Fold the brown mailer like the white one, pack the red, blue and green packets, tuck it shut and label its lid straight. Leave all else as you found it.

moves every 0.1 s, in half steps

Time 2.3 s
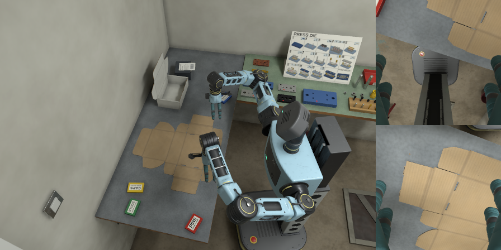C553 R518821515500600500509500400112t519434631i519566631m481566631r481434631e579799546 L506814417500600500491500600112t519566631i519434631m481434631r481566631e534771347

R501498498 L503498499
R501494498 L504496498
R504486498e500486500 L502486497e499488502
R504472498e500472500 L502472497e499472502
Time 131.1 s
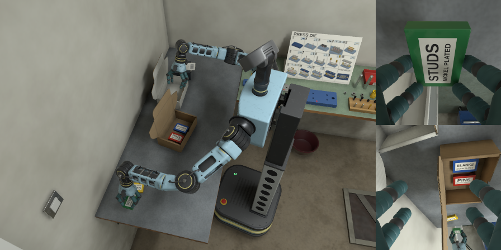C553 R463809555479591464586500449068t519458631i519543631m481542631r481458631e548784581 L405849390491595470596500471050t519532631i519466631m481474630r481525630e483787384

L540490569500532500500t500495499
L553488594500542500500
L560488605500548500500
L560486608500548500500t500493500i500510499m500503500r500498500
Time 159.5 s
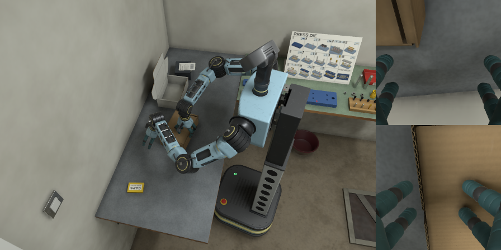C553 R475848496497600501409496541055t518464631i519535631m481533631r481465631e524779553 L425851488471595512460500408100t519558631i519442631m481442631r481557631e482804417

Ri500508500m500504500r500499500
Rm500504501
Rm500504501e507522500
Ri500501501e518558494
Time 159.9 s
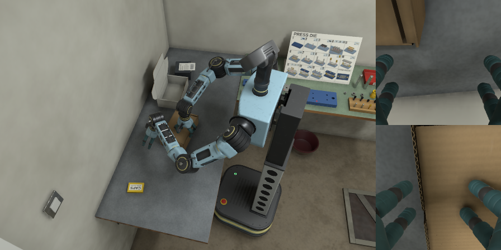C553 R475848496497600501409496541061t518464631i519541631m481535631r481464631e524779553 L424851488471595512460500408100t519558631i519442631m481442631r481557631e482804417

R502502501i500496500e530592486
Ri500494500m500504500e538610472
R502502501m500503500e544612459
Re546606444
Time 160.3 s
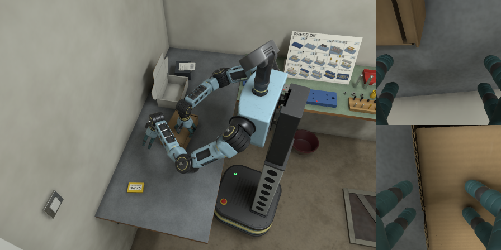C553 R475848495497600501409497541056t518464631i519537631m481538631r481464631e530795550 L424851488471595512460500408100t519558631i519442631m481442631r481557631e482804417

Rm500501500e548596433
Ri500499500e548584422
Rt500501499i500498500r500501500e547572412
R505486508502500501500t500505499i500495500m500488500r500505500e534546434 L496482502
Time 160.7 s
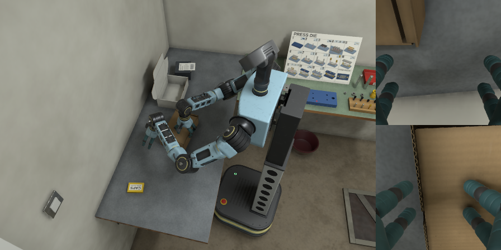C553 R474848495497600501409497541055t518465631i519536631m481538631r481464631e538810538 L424851488471595512460500408100t519558631i519442631m481442631r481557631e482804417

R507460511t500505500i500495500e512516472 L489454507
R513448536504500509500t500505500i500495500r500505500e505500529 L497436505498500496500
R522454568507498519500t500505500i500495500r500505500e521504569 L521436496494500491500
R531470599510496525500t500505500i500495500r500505500 L557446484488498485500
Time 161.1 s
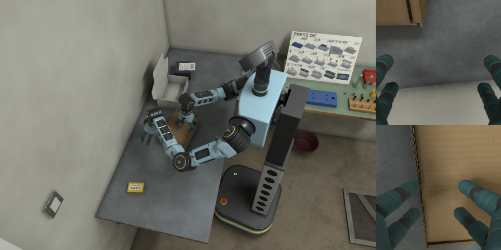C553 R476842500492600502409492540043t518471631i519530631m481527631r481470631e541813539 L424843488473596511460499408100t519558631i519442631m481442631r481557631e479801418

R538480617512496531500t500501500i500498500m500498500r500502500 L591458471481498481500
R541486628512496533500t500506499i500489498m500488498r500511498 L613466462477496476500
R541490631514496534500t500501500i500498500m500498500r500502500 L622472455475496475500e501498479
R540492633514496534500t500507499i500490498m500491498r500510498 L612476459477496476500e495488478
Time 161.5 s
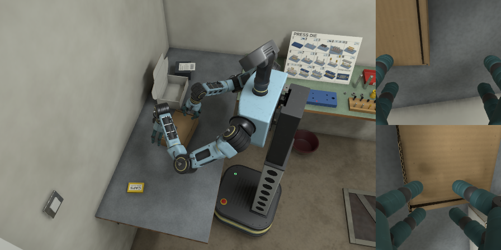C553 R481839521473596508411472537031t518476630i519523630m481521630r481477630e554816556 L441837482484599500461494408100t519558631i519442631m481442631r481557631e480801415

R539492630514496534500t500498501i500503501m500505501r500497501 L589482466482498480500e489478479
R541492631514496534500 L559488477488498485500e488480488
R539490630514494534500
R541492631514494534500e642458571 L513498494496500495500
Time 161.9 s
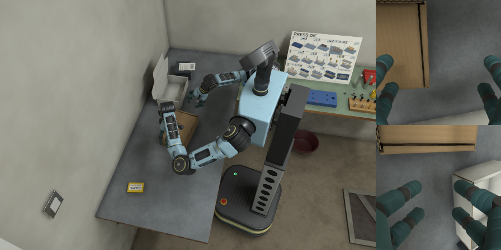C553 R488837546452587514419450531035t518474631i519525631m481525631r481475631e575813573 L452834478493599492462490408100t519558631i519442631m481442631r481557631e478799411

R541492631513494536500
R541494631515496537500m500501500
R542494630515496540500
R542496630515496540500
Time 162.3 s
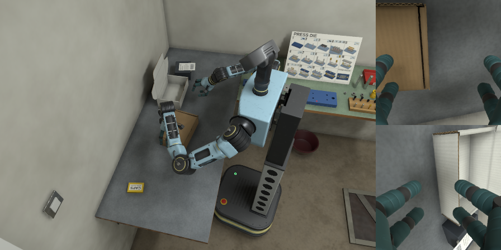C553 R494836569434573519432431525036t518474631i519526631m481526631r481474631e600801583 L453834478493599491461490408100t519558631i519442631m481442631r481557631e478798412

R543498628515494537500
R543498625515494533500
R539502616511492528500e551398513 L501500498
R537506615510492525500e550458488
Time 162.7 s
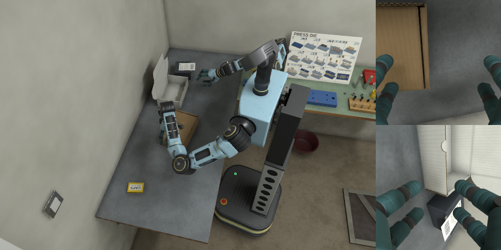C553 R500836591421557521445418518036t518474631i519526631m481526631r481474631e614779588 L453834478494599491461490408100t519558631i519442631m481442631r481557631e478798412

R541506620509494524500
R548506628510498525500
R549506629510498525500
R547506630510498525500
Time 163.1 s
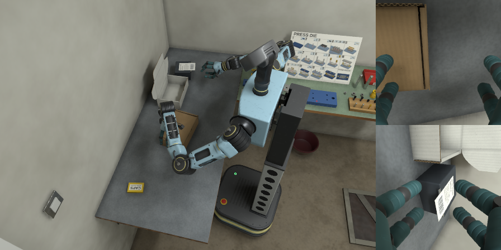C553 R507837612413545521457410512036t518474631i519526631m481526631r481474631e622779584 L453834478493599491461490408100t519558631i519442631m481442631r481557631e478798412

R545506629509498524500
R536504605507500519500
R524500564506500513500
hold
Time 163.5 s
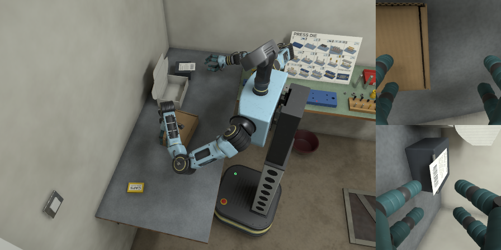C553 R512838629409534521467406508036t518474631i519526631m481526631r481474631e622783583 L453834478493599491461489408100t519558631i519442631m481442631r481557631e478798412

hold
hold
hold
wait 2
R499496494
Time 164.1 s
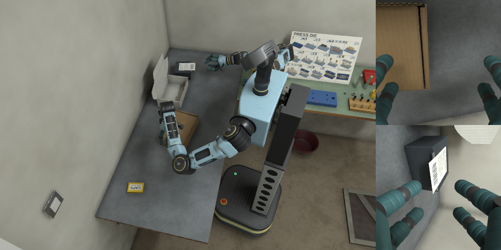C553 R513838629409534522467406508036t518474631i519526631m481526631r481474631e622784582 L453834478493599491461489408100t519558631i519442631m481442631r481557631e478798412

L500500496
R499496494
hold
hold
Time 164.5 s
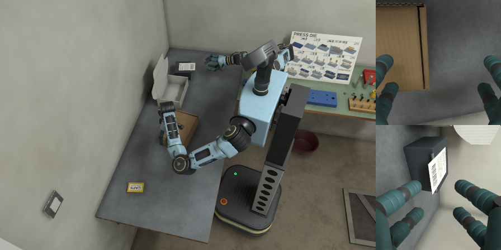C553 R512838628409534522467406508036t518474631i519526631m481526631r481474631e622784582 L453834478493599491461489408100t519558631i519442631m481442631r481557631e478798411

hold
R479520511502500508500t500506500i500494500m500495500r500505500
R456540522506502518500
R434554527506500525500t500506500i500494500m500495500r500505500
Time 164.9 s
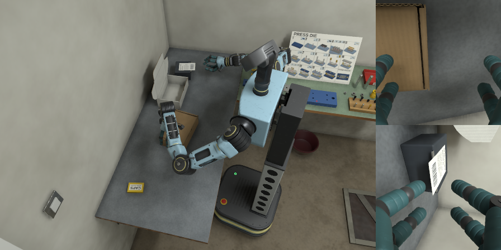C553 R510841631407530523471405507028t518478631i519522631m481523631r481477631e619789582 L453834478493599491461489408100t519558631i519442631m481442631r481557631e478798411

R426556525506500525500t500506500i500494500m500495500r500505500 L501500498
R426544518505498519500t500506500i500494500m500495500r500505500
R431530514t500506500i500494500m500495500r500505500
R440516510t500506500i500494500m500495500r500505500
